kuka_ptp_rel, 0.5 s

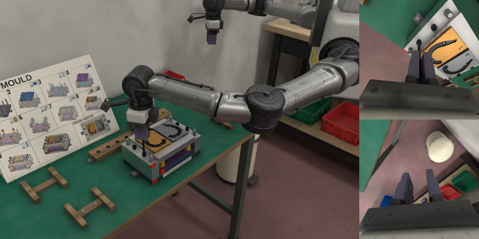R joints 85 44 -75 103 89 -102 43, 522 -213 187, 0 1 -100, 28 -96 -1, 28. L joints 84 55 -74 60 81 -98 4, 604 534 163, 1 0 -100, 0 -100 0, 6. Torso joints 273. Base. Camera 312 1279 754, 19 -80 -56, -97 -24 1

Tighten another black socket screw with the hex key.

R: PTP_REL {A1 0.10, A2 0.01, A3 0.05, A4 0.00, A5 0.10, A6 -0.11, A7 0.01}
L: PTP_REL {A1 -1.00, A2 -0.20, A3 2.24, A4 -0.06, A5 -1.47, A6 -1.35, A7 62.82}
L: GRIP(0.0)
SET_torso({t1 -1.2})
